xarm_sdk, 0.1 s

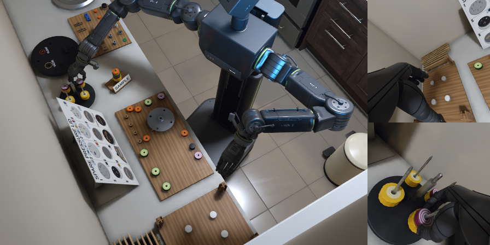R 510 -560 74, 0 0 -100, 93 -36 0, 29, tips 12 19 104, 20 60 105, 6 60 105, -8 36 47, -18 35 43. L 482 278 316, 0 0 -100, -100 0 0, 81, tips 13 10 103, 18 -89 104, 3 -90 105, -11 -90 102, -24 -88 86. Base. Camera 969 443 1515, -37 -28 -88, -63 77 2
right.set_servo_cartesian([509.9, -559.8, 74.2, 180.0, -0.1, 69.0])
right.set_gripper_position(306)
right.move_thumb(12.0, 18.6, 104.0)
right.move_index(19.9, 60.3, 105.0)
right.move_middle(5.6, 60.1, 105.3)
right.move_ring(-8.3, 36.4, 47.0)
right.move_little(-18.1, 34.7, 42.6)
left.set_servo_cartesian([482.3, 277.7, 316.3, 179.9, 0.1, -90.0])
left.set_gripper_position(850)
left.move_thumb(12.6, 10.3, 103.3)
left.move_index(17.7, -89.1, 104.2)
left.move_middle(3.3, -89.6, 105.2)
left.move_ring(-10.5, -90.1, 102.1)
left.move_little(-23.7, -87.9, 85.7)
base.move(0.0, 0.0, 0.0)

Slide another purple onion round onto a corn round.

right.set_servo_cartesian([509.5, -560.2, 84.2, 180.0, -0.1, 69.0])
right.move_thumb(12.0, 17.6, 104.0)
right.move_index(19.9, 61.3, 105.0)
right.move_middle(5.6, 61.1, 105.3)
right.move_ring(-8.5, 36.2, 46.8)
right.move_little(-17.8, 34.7, 42.6)
left.set_servo_cartesian([482.6, 277.8, 316.1, 179.9, 0.0, -90.0])
base.move(0.1, 0.1, 0.0)
